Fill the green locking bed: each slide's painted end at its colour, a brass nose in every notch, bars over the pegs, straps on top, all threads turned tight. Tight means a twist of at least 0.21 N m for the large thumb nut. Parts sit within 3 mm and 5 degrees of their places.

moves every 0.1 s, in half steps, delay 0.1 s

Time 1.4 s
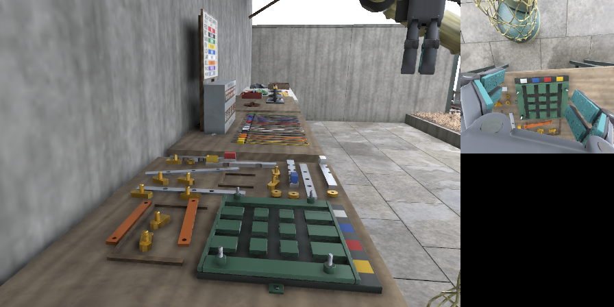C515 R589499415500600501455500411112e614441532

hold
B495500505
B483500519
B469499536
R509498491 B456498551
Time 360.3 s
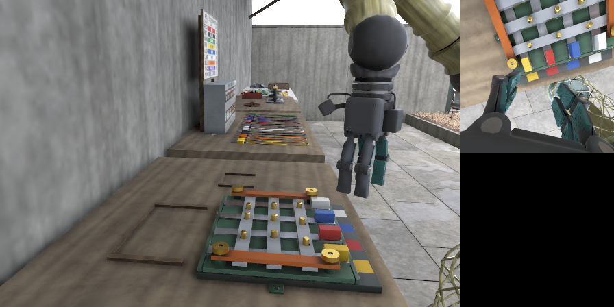C515 R559544390500600500566500576070e577420488

hold
hold
hold
hold
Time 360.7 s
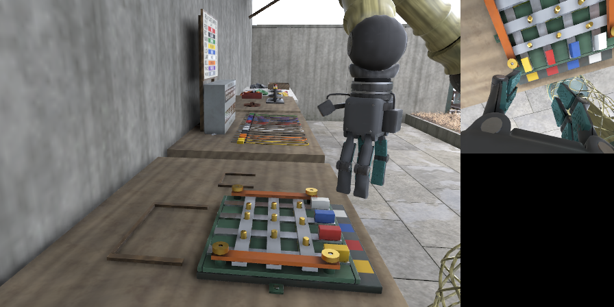C515 R559544390500600500566500576070e577420488

hold
hold
hold
hold
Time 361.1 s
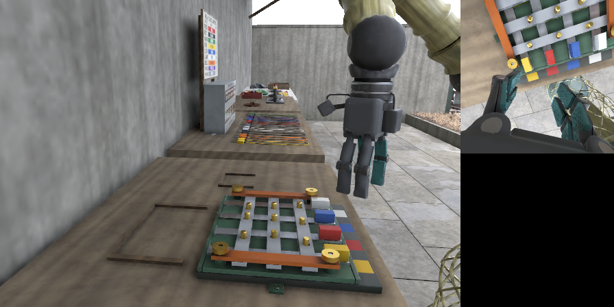C515 R559544390501600500566499576070e577420488

hold
hold
hold
hold
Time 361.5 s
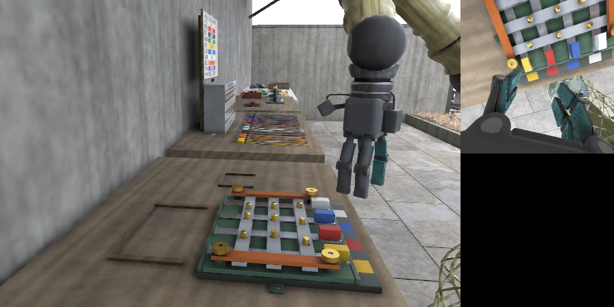C515 R559544390501600500566499576070e577420488

done
